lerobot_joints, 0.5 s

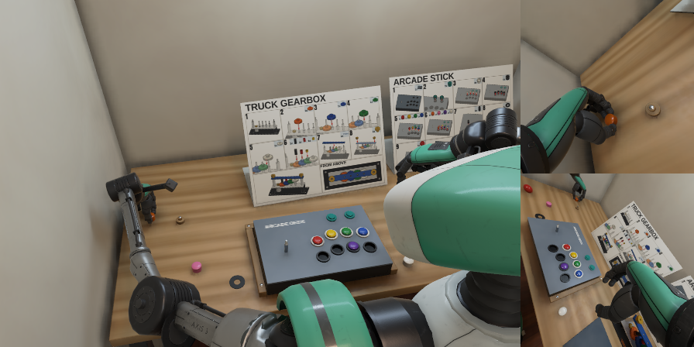R joints 95 70 -69 131 -93 71 -155, 421 -146 205, 0 0 -100, 80 61 0, 45, tips 15 17 124, 24 76 126, 6 77 125, -10 40 66, -21 39 60. L joints 61 44 -26 49 55 -61 -15, 659 491 20, 0 1 -100, -100 1 0, 17, tips 15 -30 124, 24 -63 125, 6 -62 125, -10 -40 64, -21 -39 58. Torso joints 239. Base. Camera -159 308 789, 77 -13 -63, -18 -98 -2
{"right_j1.pos": 94.7, "right_j2.pos": 70.3, "right_j3.pos": -68.6, "right_j4.pos": 130.8, "right_j5.pos": -93.5, "right_j6.pos": 70.9, "right_j7.pos": -154.8, "right_grip.pos": 47, "right_thumb_x.pos": 14.9, "right_thumb_y.pos": 17.0, "right_thumb_z.pos": 124.4, "right_index_x.pos": 23.8, "right_index_y.pos": 76.3, "right_index_z.pos": 125.6, "right_middle_x.pos": 5.9, "right_middle_y.pos": 77.4, "right_middle_z.pos": 125.0, "right_ring_x.pos": -9.7, "right_ring_y.pos": 40.1, "right_ring_z.pos": 66.0, "right_little_x.pos": -21.0, "right_little_y.pos": 38.7, "right_little_z.pos": 59.9, "left_j1.pos": 60.6, "left_j2.pos": 43.9, "left_j3.pos": -26.2, "left_j4.pos": 49.4, "left_j5.pos": 55.3, "left_j6.pos": -61.2, "left_j7.pos": -14.7, "left_grip.pos": 18, "left_thumb_x.pos": 15.3, "left_thumb_y.pos": -30.4, "left_thumb_z.pos": 124.0, "left_index_x.pos": 23.9, "left_index_y.pos": -62.7, "left_index_z.pos": 125.2, "left_middle_x.pos": 6.4, "left_middle_y.pos": -62.2, "left_middle_z.pos": 125.1, "left_ring_x.pos": -9.8, "left_ring_y.pos": -39.9, "left_ring_z.pos": 63.7, "left_little_x.pos": -21.2, "left_little_y.pos": -39.2, "left_little_z.pos": 57.6, "t1.pos": 238.6, "forward.pos": 0.0, "left.pos": 0.0, "turn_left.pos": 0.0}

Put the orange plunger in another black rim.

{"right_j1.pos": 94.7, "right_j2.pos": 70.3, "right_j3.pos": -68.6, "right_j4.pos": 130.9, "right_j5.pos": -93.5, "right_j6.pos": 70.9, "right_j7.pos": -154.8, "right_grip.pos": 47, "right_thumb_x.pos": 15.2, "right_thumb_y.pos": 16.5, "right_thumb_z.pos": 124.7, "right_index_x.pos": 23.8, "right_index_y.pos": 76.4, "right_index_z.pos": 125.7, "right_middle_x.pos": 5.9, "right_middle_y.pos": 77.4, "right_middle_z.pos": 124.9, "right_ring_x.pos": -9.8, "right_ring_y.pos": 40.3, "right_ring_z.pos": 65.5, "right_little_x.pos": -20.7, "right_little_y.pos": 38.6, "right_little_z.pos": 60.0, "left_j1.pos": 57.5, "left_j2.pos": 47.7, "left_j3.pos": -25.0, "left_j4.pos": 61.1, "left_j5.pos": 55.7, "left_j6.pos": -66.3, "left_j7.pos": -9.2, "left_grip.pos": 2, "left_thumb_x.pos": 16.1, "left_thumb_y.pos": -42.9, "left_thumb_z.pos": 120.5, "left_index_x.pos": 22.7, "left_index_y.pos": -57.1, "left_index_z.pos": 123.6, "left_middle_x.pos": 6.3, "left_middle_y.pos": -56.7, "left_middle_z.pos": 122.8, "left_ring_x.pos": -9.7, "left_ring_y.pos": -39.8, "left_ring_z.pos": 59.1, "left_little_x.pos": -20.7, "left_little_y.pos": -39.2, "left_little_z.pos": 54.1, "t1.pos": 238.6, "forward.pos": 0.0, "left.pos": 0.0, "turn_left.pos": 0.0}
